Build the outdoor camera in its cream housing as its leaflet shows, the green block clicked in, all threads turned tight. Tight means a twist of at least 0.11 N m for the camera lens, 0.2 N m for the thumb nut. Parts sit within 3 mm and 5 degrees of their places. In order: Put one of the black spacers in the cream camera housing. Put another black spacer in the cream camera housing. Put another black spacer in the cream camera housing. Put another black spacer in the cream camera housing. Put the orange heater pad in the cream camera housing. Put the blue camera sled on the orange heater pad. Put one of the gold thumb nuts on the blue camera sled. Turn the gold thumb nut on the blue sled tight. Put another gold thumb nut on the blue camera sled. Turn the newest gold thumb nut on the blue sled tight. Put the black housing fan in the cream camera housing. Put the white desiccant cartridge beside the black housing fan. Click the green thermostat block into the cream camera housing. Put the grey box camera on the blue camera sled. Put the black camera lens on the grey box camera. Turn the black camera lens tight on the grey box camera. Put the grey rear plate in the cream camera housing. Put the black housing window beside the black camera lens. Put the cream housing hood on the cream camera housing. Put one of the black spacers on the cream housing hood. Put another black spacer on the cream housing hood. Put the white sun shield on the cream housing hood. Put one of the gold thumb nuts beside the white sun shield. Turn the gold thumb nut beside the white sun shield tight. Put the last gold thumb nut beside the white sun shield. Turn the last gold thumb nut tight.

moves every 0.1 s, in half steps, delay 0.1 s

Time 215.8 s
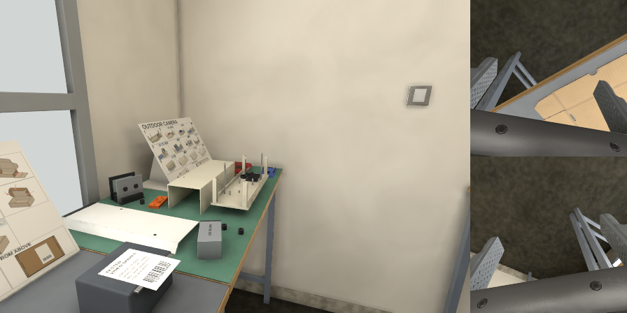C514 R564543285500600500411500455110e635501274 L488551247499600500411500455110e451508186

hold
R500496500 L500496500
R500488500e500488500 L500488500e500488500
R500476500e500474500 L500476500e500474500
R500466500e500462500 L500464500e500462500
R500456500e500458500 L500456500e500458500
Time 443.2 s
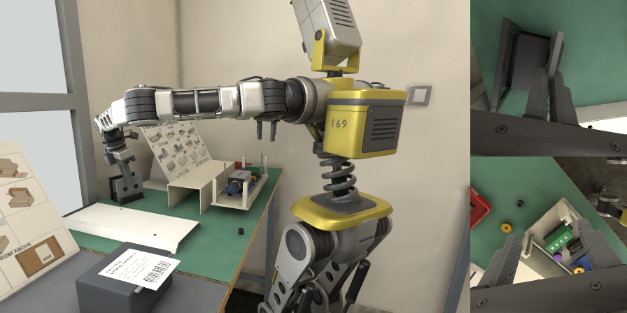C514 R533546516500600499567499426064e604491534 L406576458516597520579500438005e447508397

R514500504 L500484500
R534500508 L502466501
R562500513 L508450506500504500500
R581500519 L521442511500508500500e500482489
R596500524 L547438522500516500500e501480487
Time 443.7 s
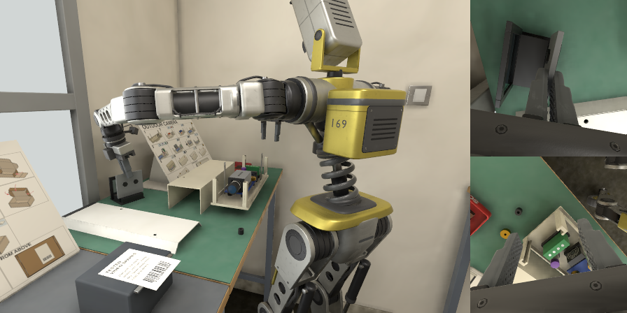C514 R540546518500600499567499426064e611491535 L407570459516597520578500437005e447506396

R603500524 L571438532500522500500
R607500524 L584438538500528500500
R607500524 L586438539501530498500
R607500524 L588438540501530498500
R605500525 L589440542501528498500
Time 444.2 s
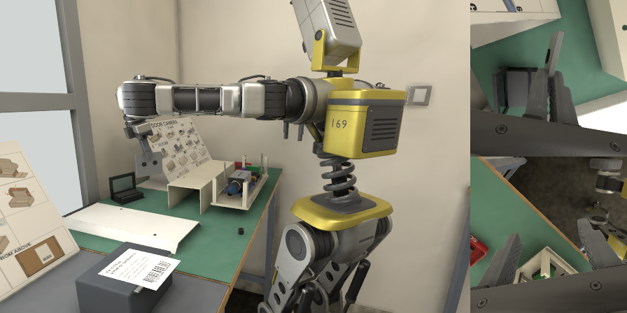C514 R567546524500600499567500426064e639493533 L424553467520597516563500423005e447502394

R598500525 L594450544500530500500
R587500520 L598462546500530500500
R564500514503500499500 L600476547501530498500e495490542
R542500509 L601488548499530497500e495488552
R519500506 L601496548500528500500
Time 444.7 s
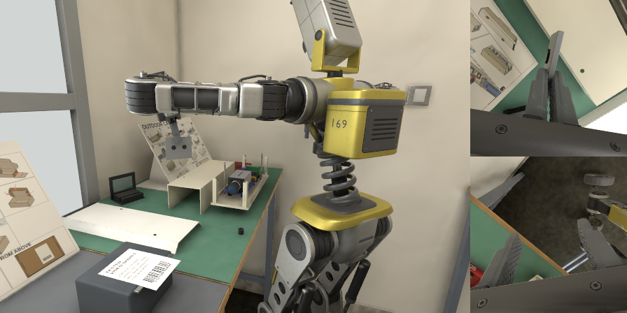C514 R591546530500600500567500426064e663497521 L450541479523597511540500408005e446500402

L603498548500528500500
L603500548501530498500
L603500548501530498500
L601500548500528500500e512494583
L601498548500528500500e518490586
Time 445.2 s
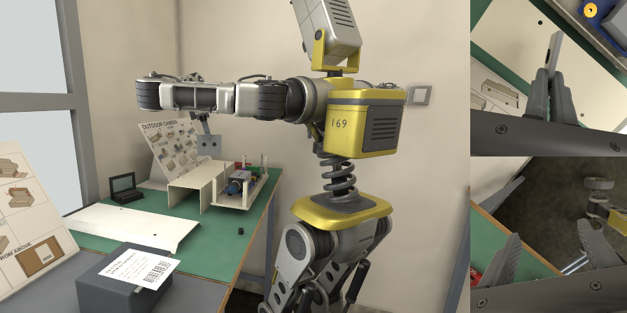C514 R594546530500600500567500426064e665497520 L477541492526597504514500401005e446499420

L601498548501528498500e525492589
L603500548501528498500e534492593
L603500548500528500500
L601498548500528500500
L594498544503528499500
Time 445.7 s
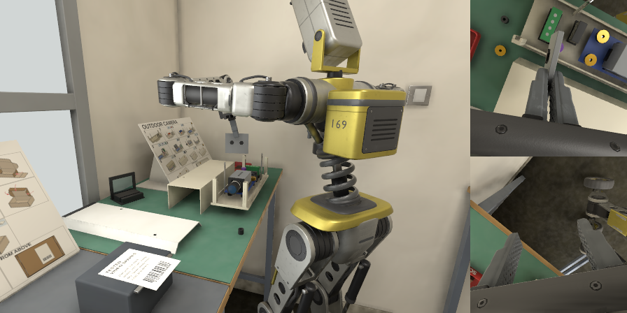C514 R594546530500600500567500426064e665498520 L504541504526597496488499401005e454497445

L583502540503524499500
L554512525500516500500
L525520513500508500500
L506516502
hold
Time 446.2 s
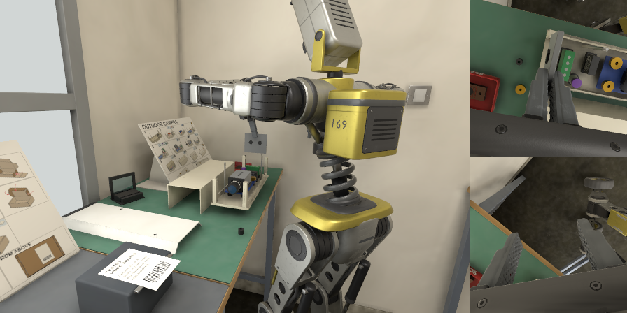C514 R594546530500600500567500426064e665497520 L522542513524597492470499404005e464498460

hold
hold
L498510499
L497522497501498498500
L498532495
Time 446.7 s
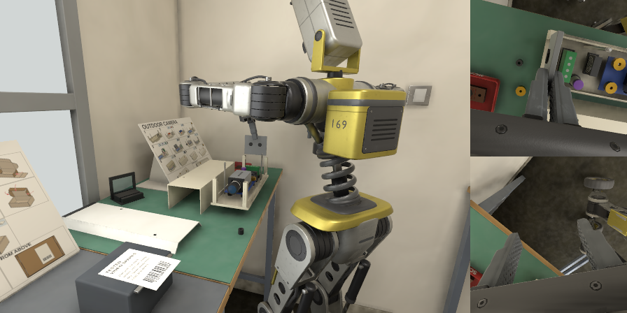C514 R594546530500600500567500426064e665497520 L522545513525597492470500405005e464498460

L499536497
L500540500
L500540500
L500540500
L500538500
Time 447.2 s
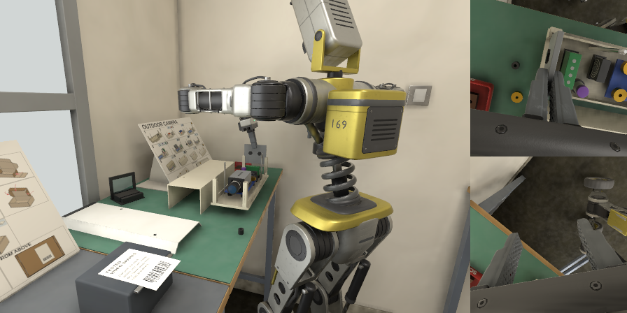C514 R594546530500600500567500426064e665497520 L522555512526596493471501404005e463503459

L500540500
L500538500
L500534500
L500528500
L500518500
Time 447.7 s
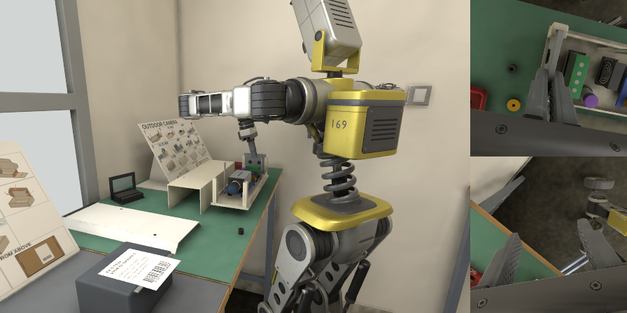C514 R594546530500600500567500426064e665497520 L522565512526596493471501404005e463509459

hold
hold
L500502500500500500510
L500502500500500500509
hold
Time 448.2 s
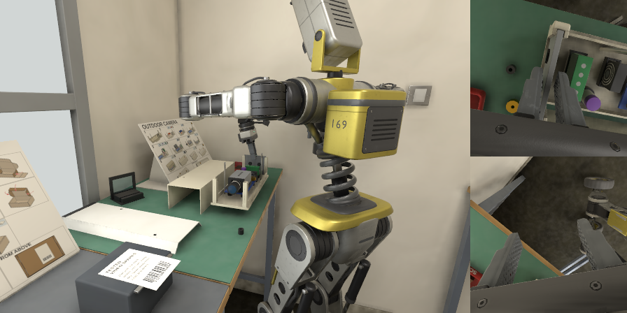C514 R594546530500600500567500426064e665497520 L522566512525597493471501404015e463510459

hold
L500490500e501488503
L499474502
L499454502
L500436500500498500500
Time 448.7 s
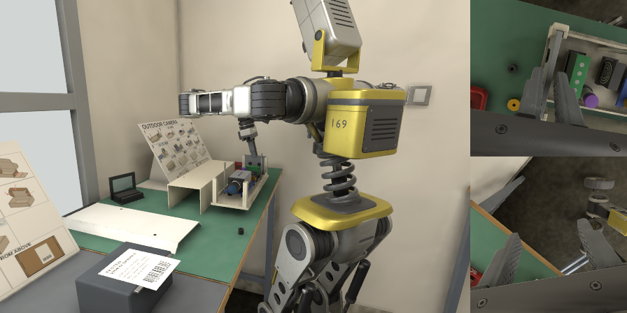C514 R594546530500600500567500426064e665497520 L522563512525596493471501404014e463508459

L491428496497486501508
L473430491497468501500
L451448483497450503500
L433476478497434503500
L424496474497424503500
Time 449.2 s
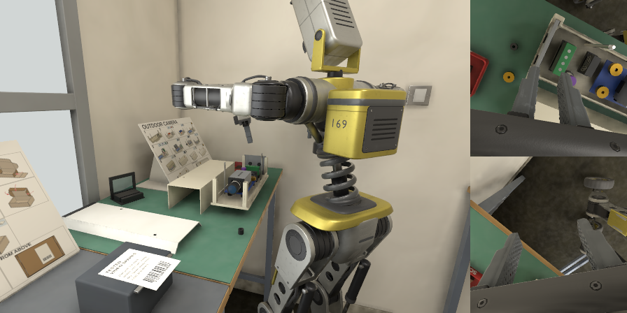C514 R594546530500600500567500426064e665497520 L515547510525597498498499400022e459499454

L420502473494422504500
L418500474494422504500e466488427
L418500474494420504500
L418500474496420505500
L419502472496422505500
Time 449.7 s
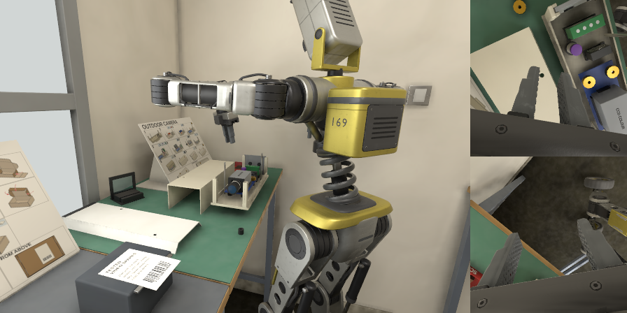C514 R594546530500600500567500426064e665497520 L493547503518598511565496424022e449497435

L417500471494422504500
L417500471494420504500
L417502471494420504500
L417502469496422505500
L417500469496422505500
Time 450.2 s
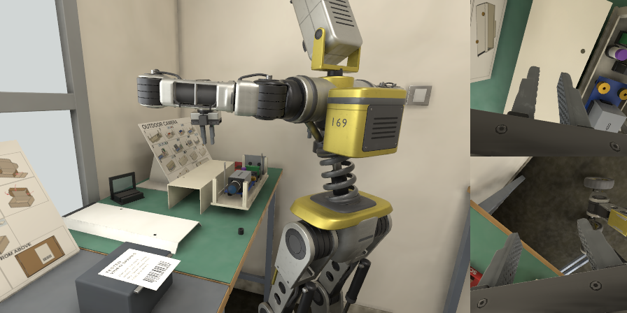C514 R594546530500600500567500426064e665497520 L471547495505599515599497487022e446497419

L417500469495422502500
L417500469496420500500e500496465
L418500467496420498500e501494468
L420500468498422495500
L420500468499422493500
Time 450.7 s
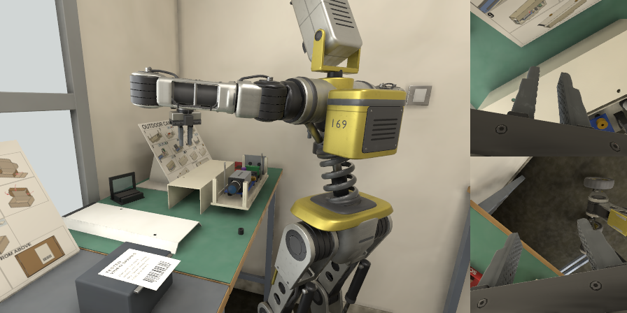C514 R594546530500600500567500426064e665497520 L449547486495599511582498557022e445497409

L420502468498422495500
L420500468498422495500
L422500469498422495500
L422500469498420495500
L420500468498420495500
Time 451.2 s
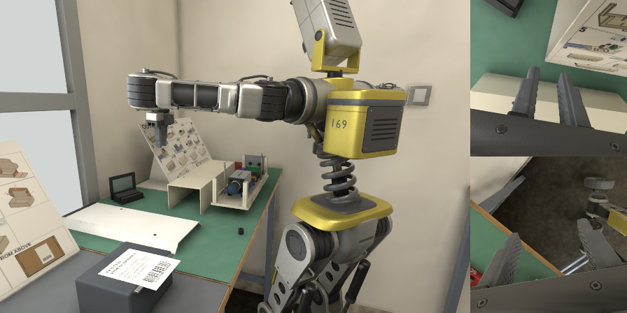C514 R594546530500600500567500426064e665497520 L428547478495600505524496597022e446498404

L420500468498422495500
L422502469498422495500
L424502470498422495500e498494519
L424502470498422495500e499494523
L426504470500422496500e499494528
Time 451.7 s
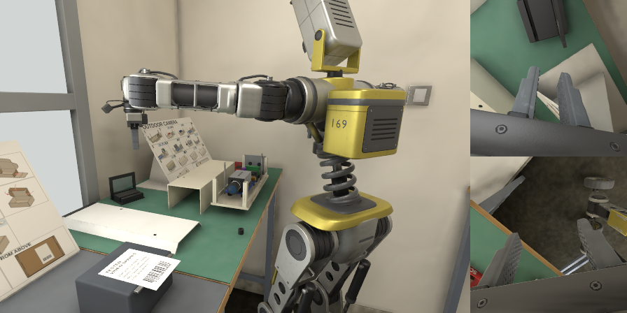C514 R594546530500600500567500426064e665497520 L407547469498600501453498588022e445498406

L440524477499436497500
L464554487498460499500
L483568495500482500500
L493556497
L500532500
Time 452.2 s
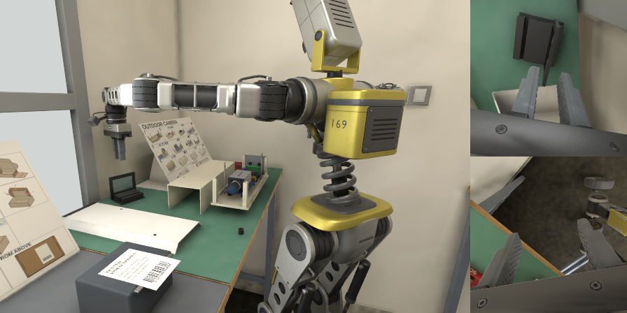C514 R594546530500600500567500426064e665497520 L396558465500600500422500562022e445500412

hold
L500502500
hold
hold
L501516503
L501534503
